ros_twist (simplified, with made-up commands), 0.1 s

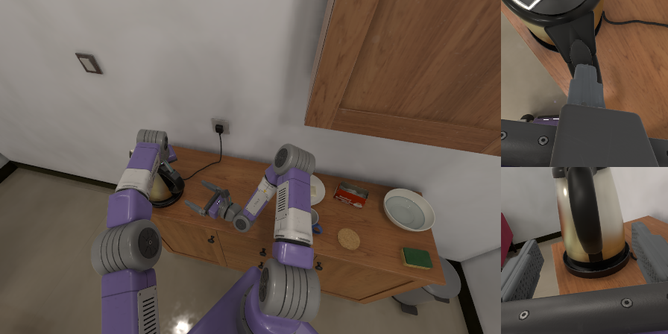R 499 -215 177, 96 28 2, 28 -96 0, 94. L 617 -177 275, 38 -8 -92, -21 -98 0, 0. Camera 24 -52 928, 44 -43 -79, -70 -72 0

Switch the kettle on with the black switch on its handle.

right_twist: {linear: {x: 0.000, y: 0.000, z: 0.000}, angular: {x: 0.00, y: 0.00, z: 0.00}}
right_gripper: {position: 0.094}
left_twist: {linear: {x: 0.013, y: -0.005, z: -0.066}, angular: {x: 0.00, y: 0.00, z: 0.00}}
left_gripper: {position: 0.000}
